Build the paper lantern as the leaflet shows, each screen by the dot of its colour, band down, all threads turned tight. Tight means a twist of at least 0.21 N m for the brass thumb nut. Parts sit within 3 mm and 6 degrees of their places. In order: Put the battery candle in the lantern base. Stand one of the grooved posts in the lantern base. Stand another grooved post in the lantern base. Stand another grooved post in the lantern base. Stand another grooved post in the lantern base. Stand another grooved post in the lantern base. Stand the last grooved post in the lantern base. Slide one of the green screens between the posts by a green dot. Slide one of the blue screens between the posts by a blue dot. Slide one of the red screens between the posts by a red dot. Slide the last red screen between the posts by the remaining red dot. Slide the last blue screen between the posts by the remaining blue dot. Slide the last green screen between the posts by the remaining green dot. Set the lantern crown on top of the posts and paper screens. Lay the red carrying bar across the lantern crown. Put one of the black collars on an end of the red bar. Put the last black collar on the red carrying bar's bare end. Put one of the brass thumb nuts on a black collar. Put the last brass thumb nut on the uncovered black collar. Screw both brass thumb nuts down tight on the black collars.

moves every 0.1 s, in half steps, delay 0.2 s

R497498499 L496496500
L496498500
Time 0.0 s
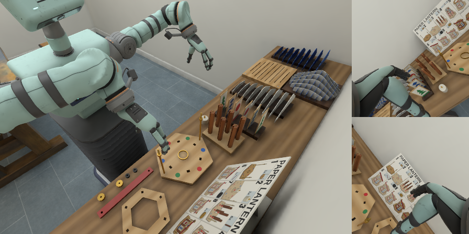C548 R477591316500600500579500438081t513490603i518589604m503590605e394549291 L516598415500600500422500562081t513510603i518411604m503410605e485575500

Re503500501 Le498492501
R497498499e501496502 L498498501e497484502
Re501492502 Le495476503
R496500500e501490502 Le495470503
R496500500e499486503 L496498500e493464504
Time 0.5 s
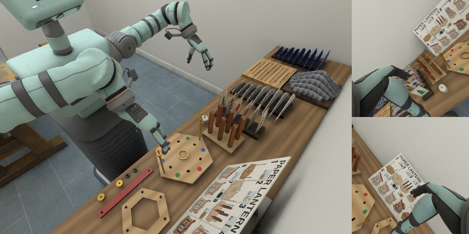C548 R477591316500600500579500438081t513490603i518589604m503590605e394548292 L517598415500600500421500562081t513510603i518411604m503410605e484572500

Re499486503 Le493460504
Re500486504 Le495460503
Re500482504 Le495460503
Re500484504 Le498468501
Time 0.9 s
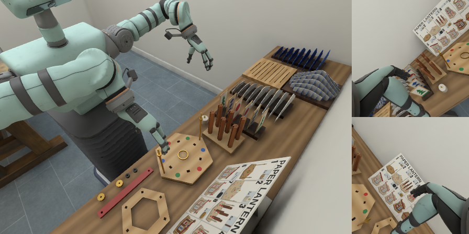C548 R477591316500600500579500438081t513490603i518589604m503590605e393544292 L516598415500600500422500562081t513510603i518411604m503410605e483564501

Re500484504 Le501480502
Re500484504 Le503490501
Re500484504 Le504496500
Re500484504 Le504500500
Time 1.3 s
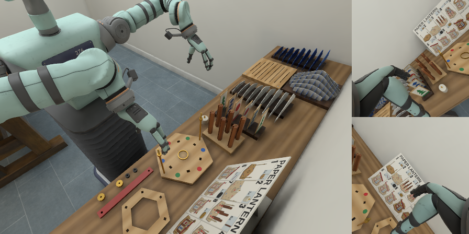C548 R477591316500600500579500438081t513490603i518589604m503590605e393540293 L517598415500600500422500562081t513510603i518411604m503410605e482559502

R497496499e502482503 Le503502501
Re500486504 L496496500e500504500
Re500486504 Le499502498
R496498500e502490503 Le499500498
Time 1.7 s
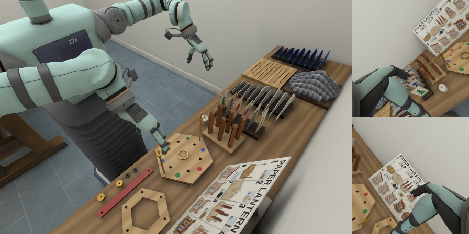C548 R477591316500600500579500438081t513490603i518589604m503590605e393537294 L517598415500600500422500562081t513510603i518411604m503410605e482558502

Re501492502
hold
hold
hold
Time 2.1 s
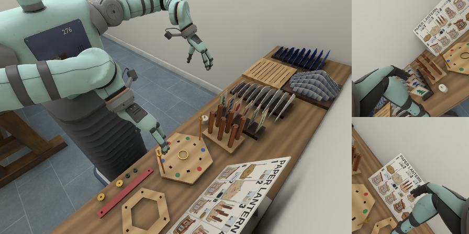C548 R477591316500600500579500438081t513490603i518589604m503590605e393534295 L516598415500600500422500562081t513510603i518411604m503410605e482558502

hold
hold
hold
B500502499
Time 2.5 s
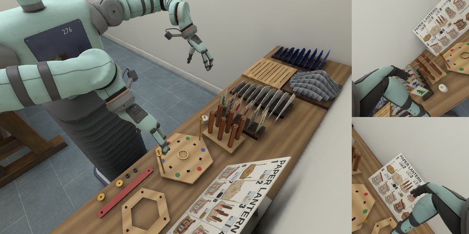C548 R477591316500600500579500438081t513490603i518589604m503590605e393534295 L516598415500600500422500562081t513510603i518411604m503410605e482558502

B501512493
B502527483
B503541475
B504549470
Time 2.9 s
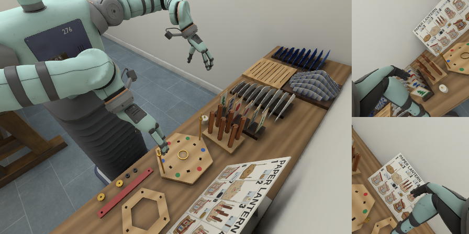C548 R476591316500600501577500436081t513490603i518589604m503590605e394534299 L519597414501600501423500564081t513510603i518411604m503410605e488558504

B504550469
B504544473
L491492494 B503532481
B501515491
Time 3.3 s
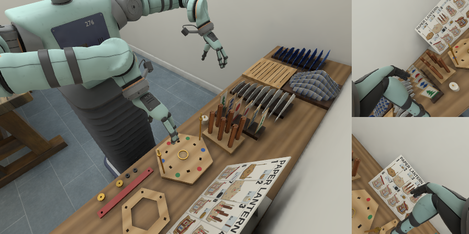C548 R484591326499600500572500430081t513490603i518589604m503590605e398534310 L534599419499600500428500570081t513510603i518411604m503410605e505558508

hold
hold
hold
hold
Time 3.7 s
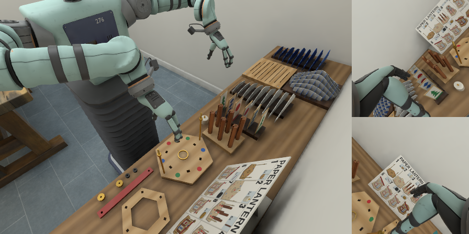C548 R484591325500600500570500428081t513490603i518589604m503590605e398534315 L536598418500600500430500572081t513510603i518411604m503410605e515558509

hold
hold
hold
hold
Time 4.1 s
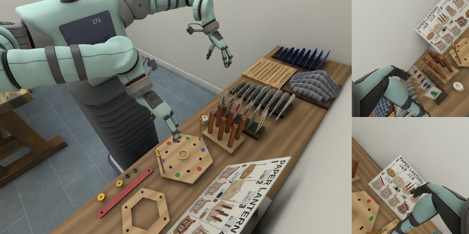C548 R486591327499600500570500429081t513490603i518589604m503590605e400534315 L538598419500600500430500571081t513510603i518411604m503410605e514558510

hold
hold
R498498504502500499500
R500502510507502499500
